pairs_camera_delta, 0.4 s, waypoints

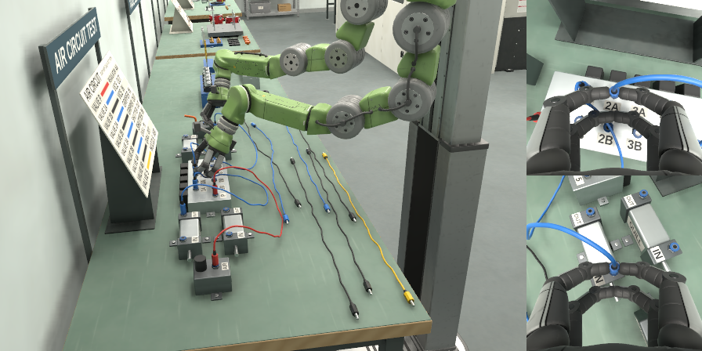R -167 -168 1835, -10 98 -14, -97 -7 22, 8, tips 20 -11 130, 18 12 130, -18 5 131, -18 -5 131. L -187 -7 1493, -52 83 22, -29 -41 87, 7, tips 19 11 131, 18 -12 131, -18 -5 130, -18 5 130. Base. Camera 709, -4 -90 -44

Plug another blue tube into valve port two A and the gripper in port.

R: position x=+1 y=+3 z=+0 rotation rx=+0.0 ry=+0.1 rz=-0.2 grip=-8 thumb thumb_x=-1 thumb_y=+17 thumb_z=-12 index index_x=-1 index_y=-28 index_z=-21 middle middle_x=+0 middle_y=-27 middle_z=-23 ring ring_x=+0 ring_y=+27 ring_z=-23 | L: position x=+0 y=+8 z=+4 rotation rx=+0.0 ry=+0.0 rz=+0.0 grip=-7 thumb thumb_x=+0 thumb_y=-10 thumb_z=-6 index index_x=+0 index_y=+16 index_z=-9 middle middle_x=+0 middle_y=+13 middle_z=-8 ring ring_x=+0 ring_y=-13 ring_z=-8 | base forward=+0 left=+0 turn_left=+0.0
